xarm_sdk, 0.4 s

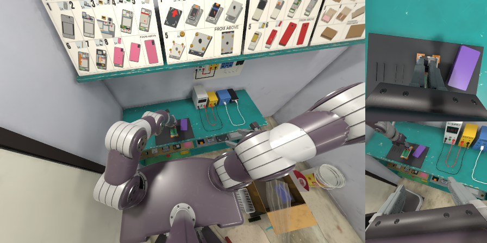R 239 -322 326, 58 36 -73, 55 -84 3, 94. L 517 14 57, 39 1 -92, 1 -100 0, 13. Base. Camera 10 -12 931, 51 -7 -85, -13 -99 0
right.set_servo_cartesian([238.5, -322.1, 326.0, 177.7, -42.9, 34.9])
right.set_gripper_position(850)
left.set_servo_cartesian([517.0, 14.3, 56.9, -180.0, -22.8, 0.8])
left.set_gripper_position(115)
base.move(0.0, 0.0, 0.0)

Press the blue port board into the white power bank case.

right.set_servo_cartesian([238.6, -321.6, 326.1, 177.7, -42.9, 34.9])
left.set_servo_cartesian([519.3, 12.2, 56.8, -179.6, -23.2, 4.2])
left.set_gripper_position(4)
base.move(-0.1, 0.0, 0.0)
